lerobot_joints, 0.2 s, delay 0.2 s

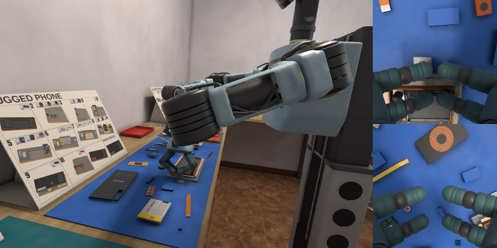R joints 81 35 -94 95 -99 96 89, 450 -169 55, -12 -23 -97, -88 47 0, 14, tips 19 -15 109, 19 15 109, -19 15 109, -19 -15 109. L joints 67 27 -90 107 -116 101 80, 385 98 15, 1 26 -97, 100 -1 1, 4, tips 19 10 109, 19 -10 109, -19 -9 107, -19 9 107. Torso joints 655. Base. Camera 238 708 326, 20 -96 -21, -97 -21 6
{"right_j1.pos": 80.8, "right_j2.pos": 34.6, "right_j3.pos": -94.3, "right_j4.pos": 95.1, "right_j5.pos": -98.5, "right_j6.pos": 96.2, "right_j7.pos": 89.2, "right_grip.pos": 13, "right_thumb_x.pos": 18.6, "right_thumb_y.pos": -15.4, "right_thumb_z.pos": 109.0, "right_index_x.pos": 18.6, "right_index_y.pos": 15.1, "right_index_z.pos": 109.4, "right_middle_x.pos": -18.6, "right_middle_y.pos": 15.4, "right_middle_z.pos": 109.0, "right_ring_x.pos": -18.6, "right_ring_y.pos": -14.6, "right_ring_z.pos": 109.1, "left_j1.pos": 66.8, "left_j2.pos": 27.0, "left_j3.pos": -89.8, "left_j4.pos": 106.8, "left_j5.pos": -115.8, "left_j6.pos": 100.8, "left_j7.pos": 79.8, "left_grip.pos": 4, "left_thumb_x.pos": 18.6, "left_thumb_y.pos": 10.4, "left_thumb_z.pos": 108.8, "left_index_x.pos": 18.6, "left_index_y.pos": -10.2, "left_index_z.pos": 108.8, "left_middle_x.pos": -18.6, "left_middle_y.pos": -9.0, "left_middle_z.pos": 107.2, "left_ring_x.pos": -18.6, "left_ring_y.pos": 9.3, "left_ring_z.pos": 107.4, "t1.pos": 655.1, "forward.pos": 0.0, "left.pos": 0.0, "turn_left.pos": 0.0}

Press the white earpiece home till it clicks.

{"right_j1.pos": 80.4, "right_j2.pos": 24.4, "right_j3.pos": -93.5, "right_j4.pos": 89.1, "right_j5.pos": -97.7, "right_j6.pos": 97.3, "right_j7.pos": 93.3, "right_grip.pos": 13, "right_thumb_x.pos": 18.6, "right_thumb_y.pos": -15.5, "right_thumb_z.pos": 109.4, "right_index_x.pos": 18.6, "right_index_y.pos": 15.4, "right_index_z.pos": 109.4, "right_middle_x.pos": -18.6, "right_middle_y.pos": 15.8, "right_middle_z.pos": 109.5, "right_ring_x.pos": -18.6, "right_ring_y.pos": -14.9, "right_ring_z.pos": 109.2, "left_j1.pos": 70.4, "left_j2.pos": 32.2, "left_j3.pos": -88.1, "left_j4.pos": 110.9, "left_j5.pos": -113.3, "left_j6.pos": 102.5, "left_j7.pos": 72.4, "left_grip.pos": 18, "left_thumb_x.pos": 18.6, "left_thumb_y.pos": 18.4, "left_thumb_z.pos": 108.8, "left_index_x.pos": 18.6, "left_index_y.pos": -17.7, "left_index_z.pos": 108.8, "left_middle_x.pos": -18.6, "left_middle_y.pos": -25.1, "left_middle_z.pos": 112.4, "left_ring_x.pos": -18.6, "left_ring_y.pos": 25.5, "left_ring_z.pos": 111.7, "t1.pos": 654.9, "forward.pos": 0.0, "left.pos": -0.1, "turn_left.pos": 0.0}
